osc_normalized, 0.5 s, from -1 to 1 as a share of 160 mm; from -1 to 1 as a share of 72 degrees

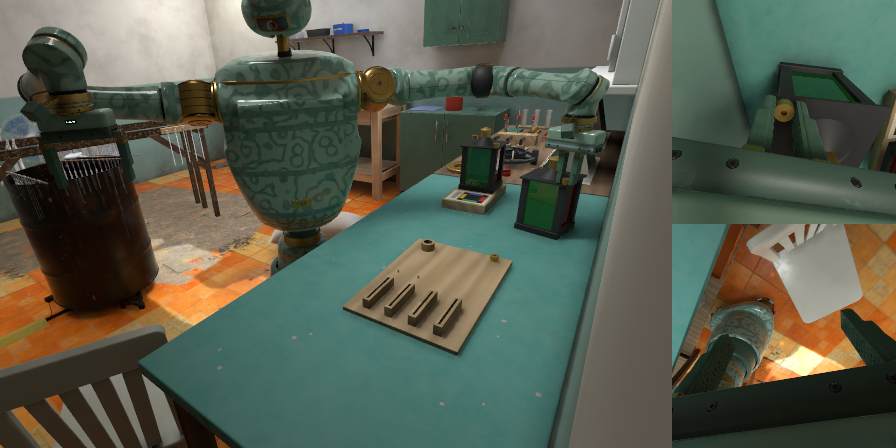R 403 -395 293, 0 0 -100, 0 -100 0, 110. L 373 646 166, 0 0 -100, -92 -40 0, 18. Base. Camera 1161 -57 477, -90 14 -41, 17 98 -6

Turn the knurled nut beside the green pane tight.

[0.000, 0.000, 0.000, 0.000, 0.000, 0.000, -1.00, 0.000, 0.000, 0.000, 0.000, 0.001, -0.004, 0.41, 0.000, 0.000, 0.000]
